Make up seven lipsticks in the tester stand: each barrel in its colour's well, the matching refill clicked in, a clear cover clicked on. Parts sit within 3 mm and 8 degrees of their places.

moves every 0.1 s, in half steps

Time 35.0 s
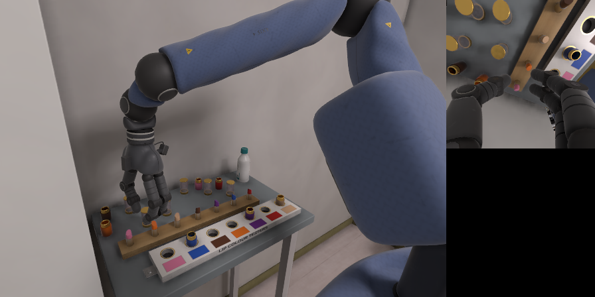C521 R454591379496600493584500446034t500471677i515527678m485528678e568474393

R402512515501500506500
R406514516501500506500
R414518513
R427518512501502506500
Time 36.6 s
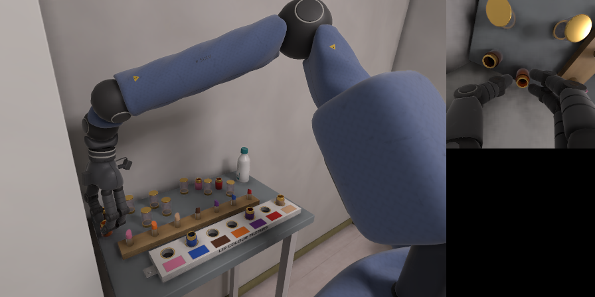C521 R425605385490599493584504446027t500475677i515524678m485525678e543486394

R501506496t500505500i500496500m500496500
Rt500505500i500496500m500496500
Rt500505500i500496500m500496500
Rt500505500i500496500m500496500
Rt500500499i500501500m500495500
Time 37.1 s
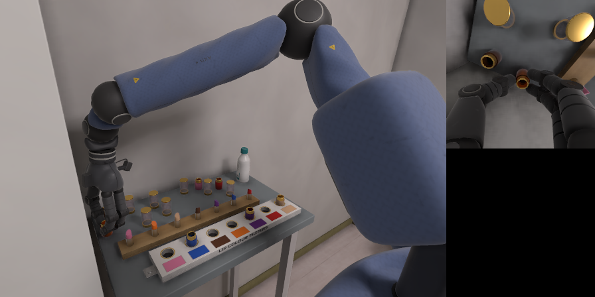C521 R425605385490599493584504446019t500480677i515521678m485521678e543486394

Rt500503498i500498499m500498499
Rt500506497i500496498m500497498
Rt500507498
Ri500496499m500497499
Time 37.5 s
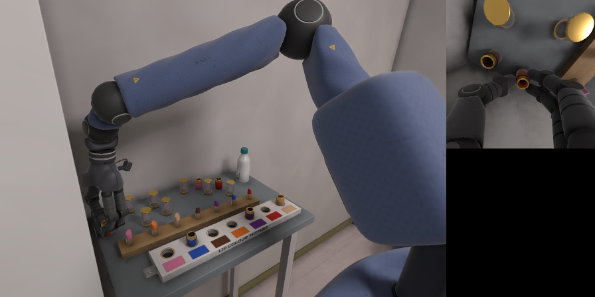C521 R425605385490599493584504446017t500480676i515520678m485520677e543486394

R500492498
R500486498
R500478498m500496499
R500472498
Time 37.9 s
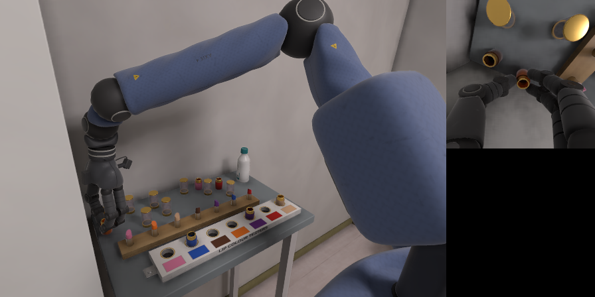C521 R425603385490599493584505446017t500481676i515521678m485521678e544485393

R508462499
R520454500
R546452502500498498500
R574458505501496496500
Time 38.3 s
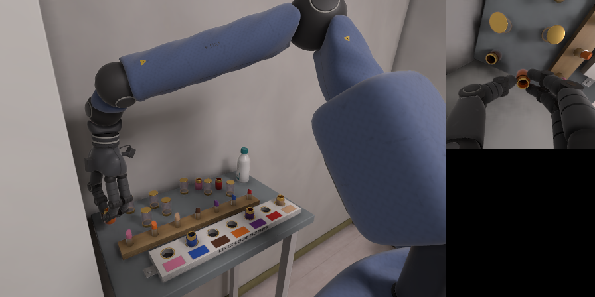C521 R428595385490599493584505446017t500481676i515521678m485521678e551480392

R588468507e575468503
R594478508501498496500t500506498i500494498m500495498
R596484507501498496500m500494498
R596488507501498496500t500507498
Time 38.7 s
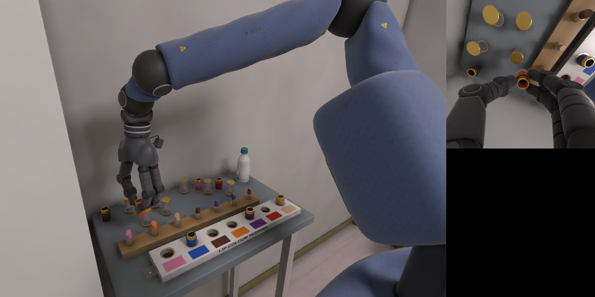C521 R451589387492600494585503448017t500481676i515521678m485520677e569474393

R596490509501496494500
R594494506e575486501
R594496506501498494500e577488501
R596498507501498494500e579490504
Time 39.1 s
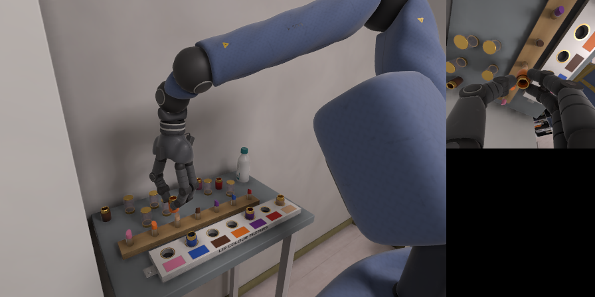C521 R473588388495600495586502449017t500481676i515521678m485520677e588471394

R594500506499496496500e579492502
R594504506499496496500
R594510506501498494500
R592514506501498494500e572514519
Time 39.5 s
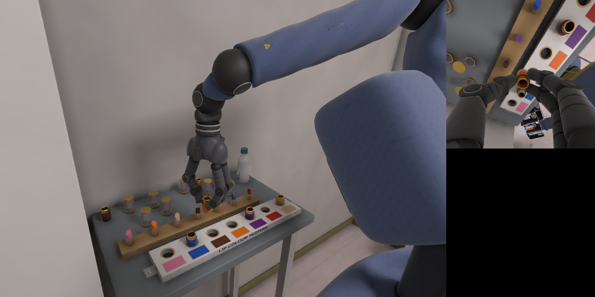C521 R494589390497600494587500451017t500481676i515521678m485520677e607470395

R580522506501498494500e562528539
R566528505501498496500
R540530503501498496500
R516524499501498496500t500506498m500496499
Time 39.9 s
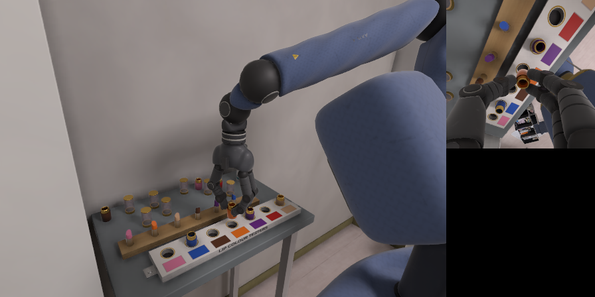C521 R509595391499600495588498453017t500481676i515521678m485520677e618475401

R503512496t500505498i500495499
Rt500504498i500496499m500497499
R500498498
hold
